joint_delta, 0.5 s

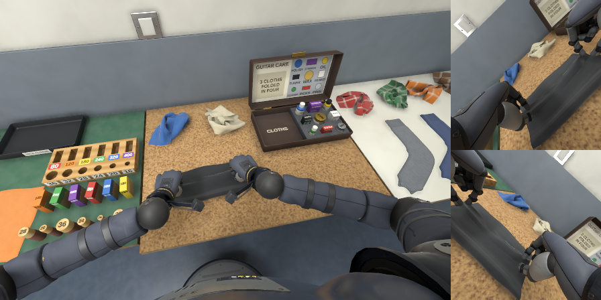R joints 25 42 -67 116 -3 -56 60, 452 -93 53, 19 7 -98, 92 33 20, 1, tips 15 35 124, 16 59 125, 6 43 74, -10 40 66, -22 39 60. L joints 21 40 -69 120 -12 -70 73, 429 106 55, 20 -2 -98, -97 11 -20, 0, tips 15 -37 124, 16 -56 125, 6 -44 74, -10 -40 66, -22 -39 59. Torso joints 810. Base. Head -8 55. Camera 122 -10 691, 57 -8 -82, -14 -99 0

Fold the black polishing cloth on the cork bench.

R526510484511561471487509t500494500i499507500m500500500r501500500l500500500 L509505505513560476477511t500509501i498491501m500500500r500500500l500500499 B500500500 E499500
